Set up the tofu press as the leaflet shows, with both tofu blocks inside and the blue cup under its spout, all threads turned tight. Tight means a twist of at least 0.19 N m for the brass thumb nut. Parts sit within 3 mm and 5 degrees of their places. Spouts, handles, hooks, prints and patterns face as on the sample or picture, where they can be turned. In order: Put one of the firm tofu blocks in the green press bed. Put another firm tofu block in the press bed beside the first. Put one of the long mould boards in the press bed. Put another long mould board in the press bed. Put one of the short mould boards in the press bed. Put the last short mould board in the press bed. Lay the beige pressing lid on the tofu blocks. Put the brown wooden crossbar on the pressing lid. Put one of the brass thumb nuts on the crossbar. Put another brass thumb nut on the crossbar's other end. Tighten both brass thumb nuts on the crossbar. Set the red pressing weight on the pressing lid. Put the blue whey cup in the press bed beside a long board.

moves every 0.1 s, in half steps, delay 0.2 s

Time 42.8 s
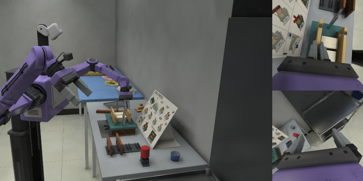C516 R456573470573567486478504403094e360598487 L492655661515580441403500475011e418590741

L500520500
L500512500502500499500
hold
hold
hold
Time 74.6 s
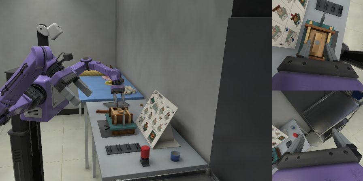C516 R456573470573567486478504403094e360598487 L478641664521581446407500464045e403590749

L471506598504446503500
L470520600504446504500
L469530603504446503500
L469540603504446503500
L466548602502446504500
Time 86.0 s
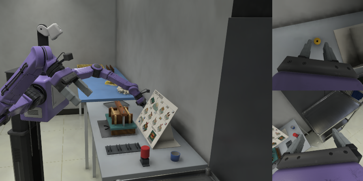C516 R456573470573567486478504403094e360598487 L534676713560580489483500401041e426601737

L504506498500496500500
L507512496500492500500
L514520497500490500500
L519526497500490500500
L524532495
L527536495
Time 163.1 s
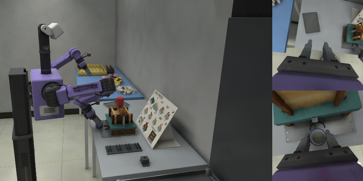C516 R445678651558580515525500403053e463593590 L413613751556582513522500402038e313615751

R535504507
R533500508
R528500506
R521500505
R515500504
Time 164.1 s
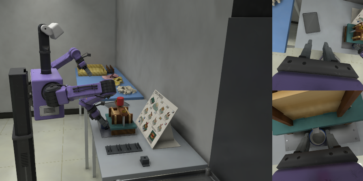C516 R454679653558580515525500403053e464594586 L413613751556582513522500402038e313615751

hold
R500502500500500500517
hold
hold
hold
R499498498
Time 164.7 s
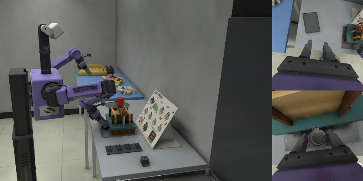C516 R454680653558580515525500403070e464594586 L413613751556582513522500402038e313615751

R492490497
R484478495
R469454491
R456432488
R452408488
R454394489
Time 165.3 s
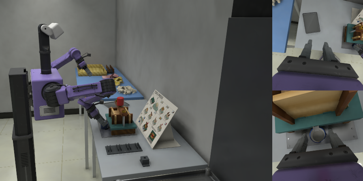C516 R451676652558580515525500403070e464593586 L413613751556582513522500402038e313615751

R466388490
R476392492
R484410495
R489434496
R495462498
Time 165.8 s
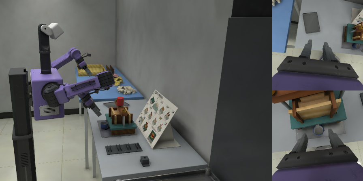C516 R444656650558580515525500403070e462581583 L413613751556582513522500402038e313615751

hold
hold
hold
R500498500
hold
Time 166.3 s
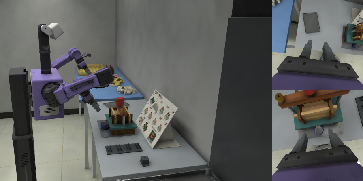C516 R443649650558580515525500403070e460577581 L413613751556582513522500402038e313615751

hold
hold
hold
hold
hold
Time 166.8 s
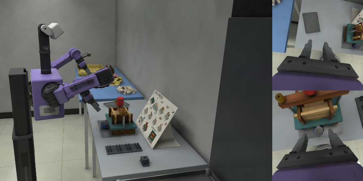C516 R443649650558580515525500403070e460577581 L413613751556582513522500402038e313615751

hold
hold
hold
hold
hold
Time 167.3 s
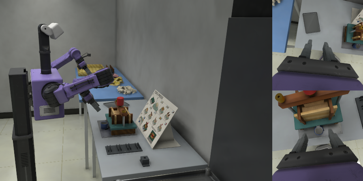C516 R443649650558580515525500403070e460577581 L413613751556582513522500402038e313615751

done
